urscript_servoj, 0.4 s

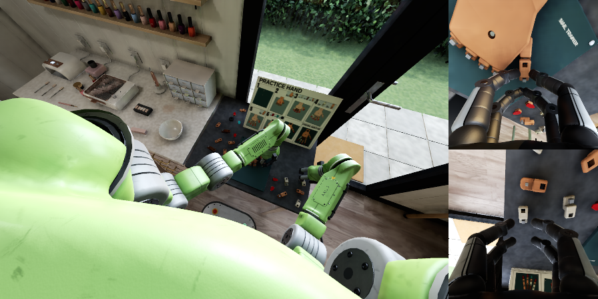R joints 16 -27 57 71 146 115 26, 446 -287 48, 14 3 -99, -18 98 0, 26, tips 19 -21 146, 18 21 146, -18 21 147, -18 -21 147. L joints -32 1 55 34 149 115 -55, 450 -67 39, -12 -7 -99, 66 -75 -2, 12, tips 18 16 146, 18 -12 146, -18 -4 145, -18 5 145. Torso joints 729. Base. Camera 91 23 795, 41 17 -90, 38 -93 0
servoj([0.2801, -0.4773, 0.9898, 1.2464, 2.5412, 2.0007, 0.4532]) # right
rq_move(202) # right
set_thumb([0.019, -0.021, 0.146]) # right
set_index([0.018, 0.021, 0.146]) # right
set_middle([-0.018, 0.021, 0.147]) # right
set_ring([-0.018, -0.021, 0.147]) # right
servoj([-0.5522, 0.0146, 0.9637, 0.6005, 2.5993, 2.0116, -0.9590]) # left
rq_move(231) # left
set_thumb([0.018, 0.016, 0.146]) # left
set_index([0.018, -0.012, 0.146]) # left
set_middle([-0.018, -0.004, 0.145]) # left
set_ring([-0.018, 0.005, 0.145]) # left
set_torso([0.729])
set_base([0.000, 0.000, 0.0000])

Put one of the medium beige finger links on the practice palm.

rq_move(201) # right
set_thumb([0.019, -0.022, 0.146]) # right
set_middle([-0.018, 0.022, 0.147]) # right
set_ring([-0.018, -0.022, 0.147]) # right
servoj([-0.5490, 0.0278, 0.9501, 0.5944, 2.6044, 2.0025, -0.9578]) # left
rq_move(255) # left
set_thumb([0.018, -0.006, 0.135]) # left
set_index([0.018, 0.018, 0.128]) # left
set_middle([-0.018, 0.025, 0.127]) # left
set_ring([-0.018, -0.022, 0.127]) # left
set_base([0.000, 0.000, 0.0002])
